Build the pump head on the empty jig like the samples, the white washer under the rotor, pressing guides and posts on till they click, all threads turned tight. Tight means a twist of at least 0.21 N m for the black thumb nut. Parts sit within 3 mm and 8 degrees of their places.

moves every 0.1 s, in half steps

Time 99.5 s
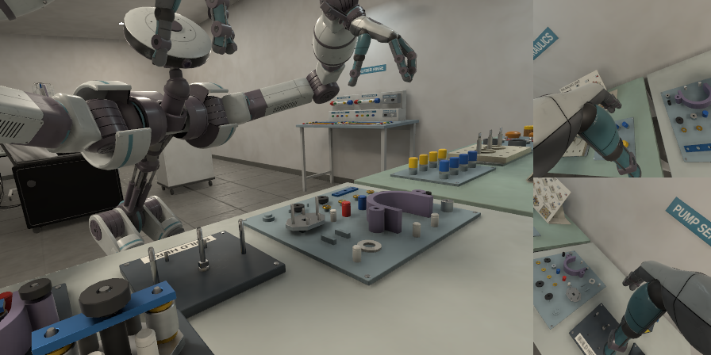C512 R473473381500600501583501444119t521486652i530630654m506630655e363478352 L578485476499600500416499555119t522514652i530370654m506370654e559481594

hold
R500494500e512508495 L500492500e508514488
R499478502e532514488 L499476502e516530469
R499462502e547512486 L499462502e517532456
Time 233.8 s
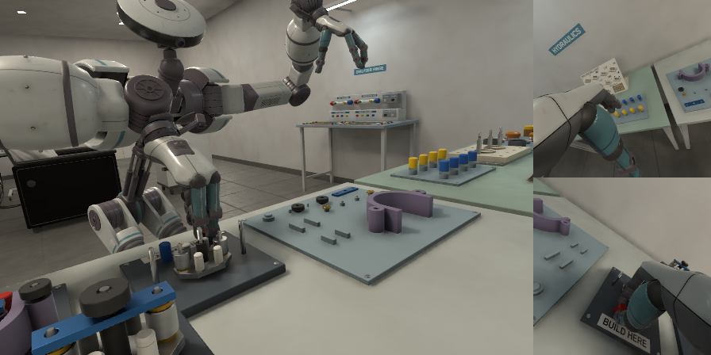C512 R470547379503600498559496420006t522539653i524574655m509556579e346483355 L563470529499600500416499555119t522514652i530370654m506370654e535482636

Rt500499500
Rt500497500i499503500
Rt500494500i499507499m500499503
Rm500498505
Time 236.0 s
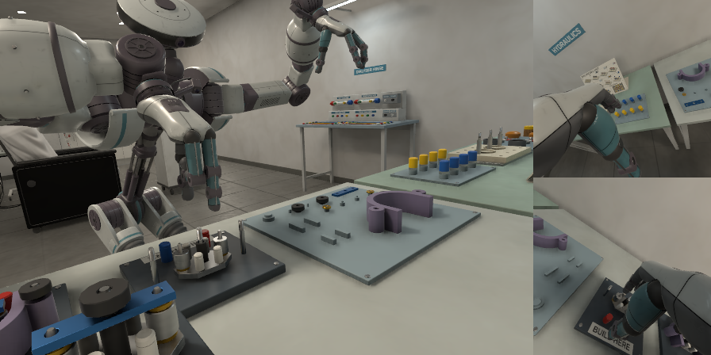C512 R470530379503600498559496420052t521510656i521610657m509554593e346479356 L563470529499600500416499555119t522514652i530370654m506370654e535482636

Ri500513497
hold
hold
hold
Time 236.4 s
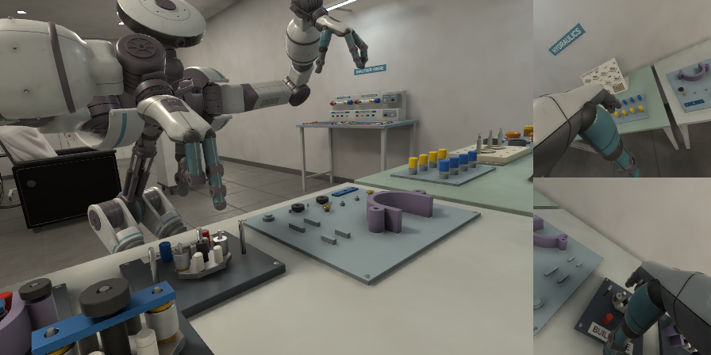C512 R470530379503600498559496420085t522487652i522630653m509554593e346479356 L563470529499600500416499555119t522514652i530370654m506370654e535482636

R515504510t500505501i500499500
R533510521t500509501i500495501
R544514528t500511501i500493502
R550514531t500511500i500491501
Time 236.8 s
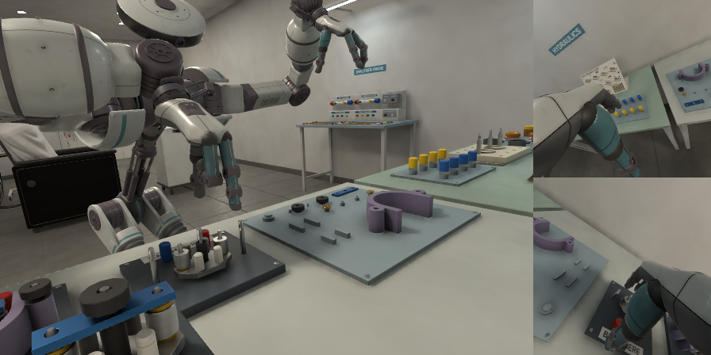C512 R477532384503600498559497420072t522497653i522624654m509554593e354476353 L563470529499600500416499555119t522514652i530370654m506370654e535482636

R550512534498500499500t500511500i500490501
R549512532t500511500i500489500e580476488
R549514532t500510500i500489500e582472492
R549514532t500510495i500489500e582480495
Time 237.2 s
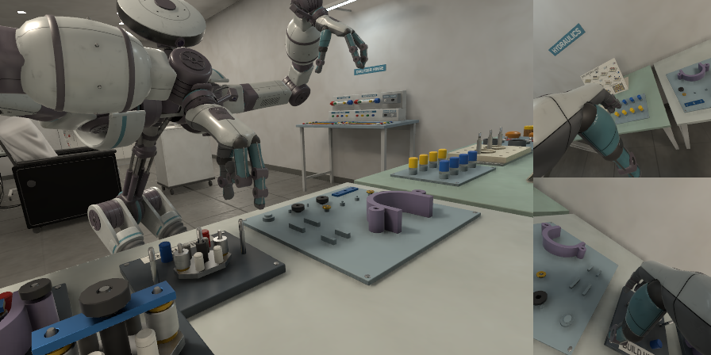C512 R488535391503600497559496419052t522510653i522610655m509554593e372471350 L563470529499600501416499555119t522514652i530370654m506370654e535482636

R549514532t501511488i500489495e576486495
R549514532t502510484i501489489
R549512532i502490484
R549512532t501506490i502491485
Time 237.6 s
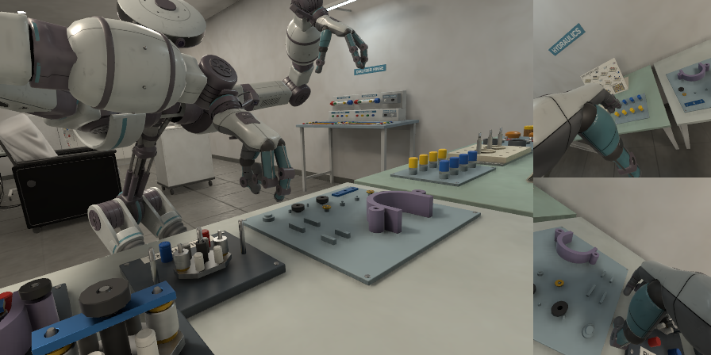C512 R498538398503600497559496420032t524522637i523594641m509554593e389468349 L563470529499600501416499555119t522514652i530370654m506370654e535482636

R549514532t500508495i502491491
R549514532t500510497i502491497
R549512532498500499500t500509499i501490499e577492512
R549514532i500495500e573490514 Le500496503
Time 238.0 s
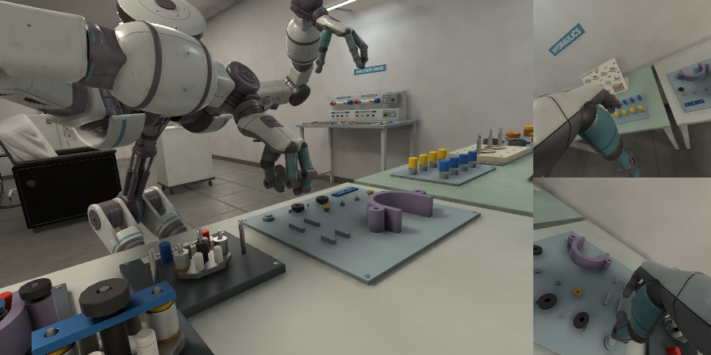C512 R508541404503600497559495419018t524531634i525585635m509554593e406467351 L563470529499600501417499555119t522514652i530370654m506370654e534482636

R549514532i500495500
R549514532t500504500i500496500
R550510531t500498499i500497499
R547514531t501509496i502487495m500500497
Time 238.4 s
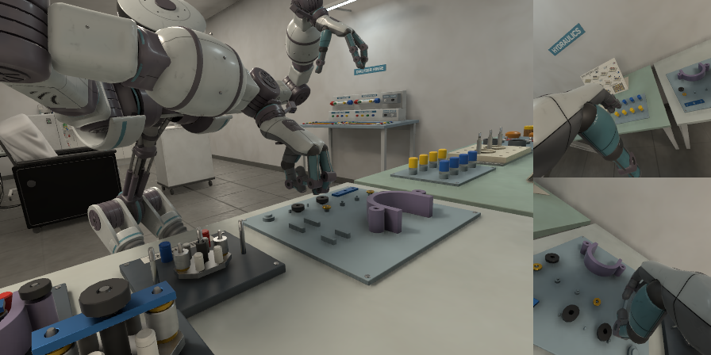C512 R520544412503600496559495419012t524535633i526579635m509554593e421467355 L563470529499600501416499555119t522514652i530370654m506370654e535482636

R547514531t500499500i500499500m499500500
R546516530t500502501m500500501
R533520521t500500501i500502501m500500501
R518522510t500501501i500502501m500500501
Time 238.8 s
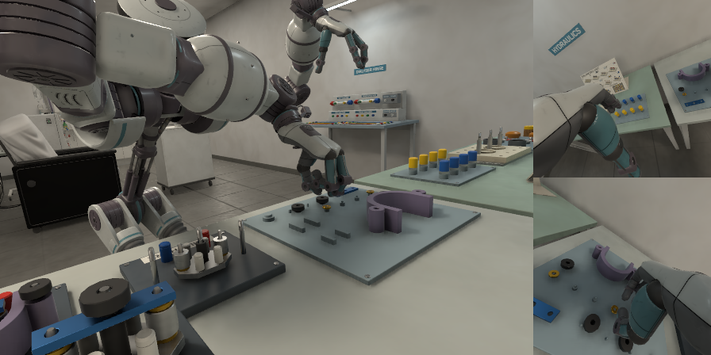C512 R528548417503600496559495419007t524538633i527576634m509554593e433469359 L563470529499600500416499555119t522514652i530370654m506370654e534482636

R506516505
R502508501
R500504500e502496501
R500504500499500502500 Le503504500
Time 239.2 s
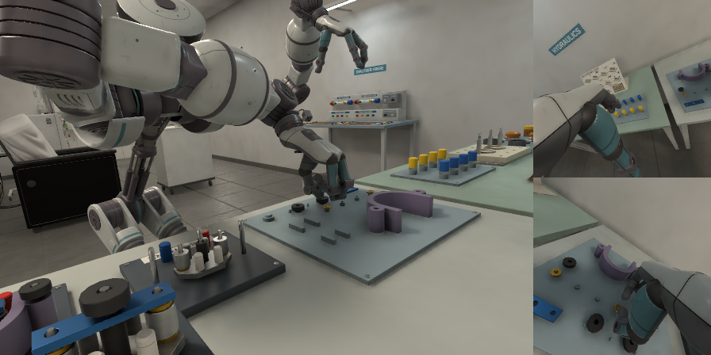C512 R529550418504600496559495420008t524538633i527578635m508554593e435470359 L563469529499600500416499555119t522514652i530370654m506370654e534481637

hold
hold
hold
hold
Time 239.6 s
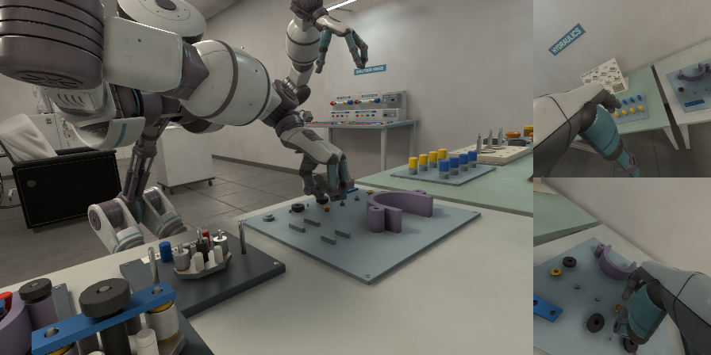C512 R529550418503600496559495420008t524538633i527578635m508554593e435470359 L563470529499600500417499555119t522514652i530370654m506370654e535482636

R499512502
R499522502
R500522500
R501512498
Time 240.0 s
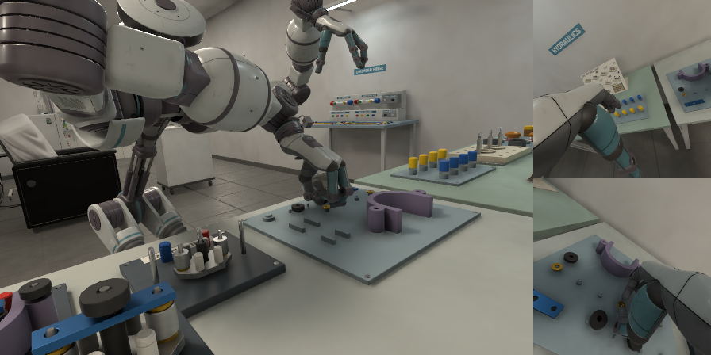C512 R529554418503600496559495420008t524538633i527578635m508554593e436472359 L563470529499600500416499555119t522514652i530370654m506370654e535482636

hold
R500502500
hold
R500500500
Rt500502500i500498500
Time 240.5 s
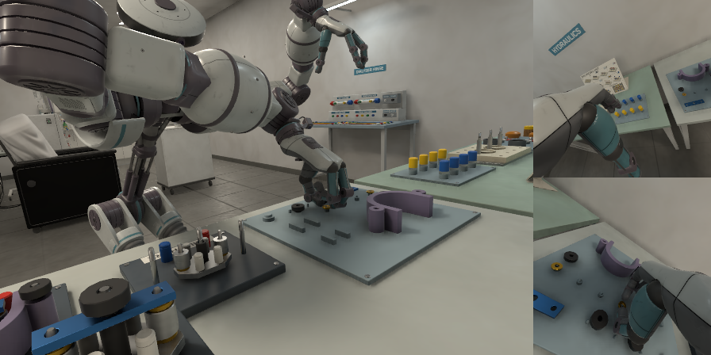C512 R529554418503600496559495420008t524538633i527578635m508554593e436472359 L563470529499600500416499555119t522514652i530370654m506370654e535482636

Rt500505500i500495500
Rt500505500
Rt500504500i501495500
Rt500499500i500499500
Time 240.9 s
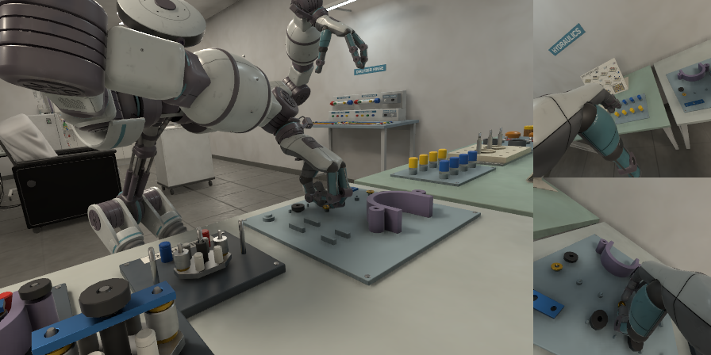C512 R529554418503600496559495420002t524541634i527574636m508554593e436472359 L563470529499600500416499555119t522514652i530370654m506370654e535482636

Rt500501498i500497498m500500499
Rt500503497i500496497m500499496
Rt501505497i501495497
R500498500m500500496
